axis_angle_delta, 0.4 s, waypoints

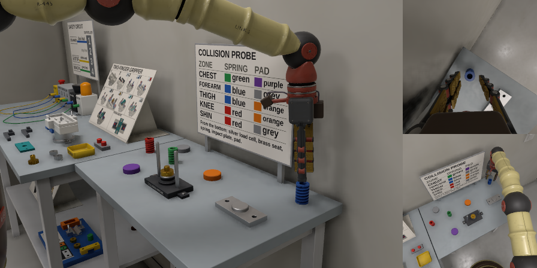R 892 -67 89, 6 -3 -100, -55 -84 -1, 50. Camera 467 -797 422, 23 93 -28, 97 -24 -3

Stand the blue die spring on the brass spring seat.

position: 0.2 0.0 -4.8; rotation: -0.40 -0.91 -0.06 0.3
